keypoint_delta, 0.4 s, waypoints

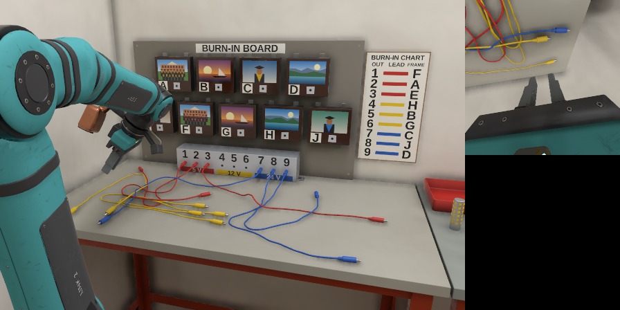R -331 346 994, -58 81 10, -18 -1 -98, 24. Camera 1277, 0 30 95, 100 1 0

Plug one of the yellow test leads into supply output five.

R497525536475492414524492419
